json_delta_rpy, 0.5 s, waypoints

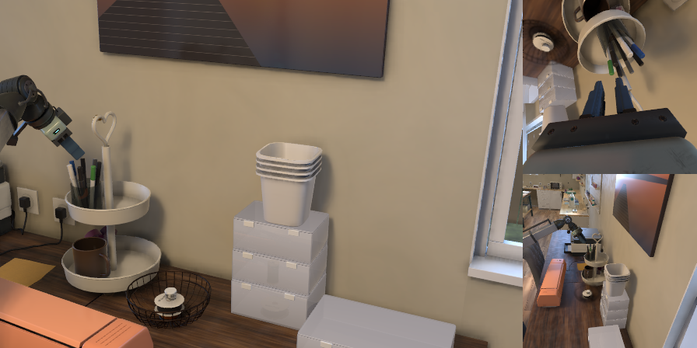R 544 766 1176, 54 34 -77, -31 93 20, 22. Camera 428 -778 1628, 35 88 -32, 93 -36 3

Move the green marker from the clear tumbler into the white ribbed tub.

{"arm": {"position": {"x": 1.6, "y": 8.7, "z": -7.8}, "rotation": {"roll": -1.5, "pitch": -1.1, "yaw": 1.6}}}
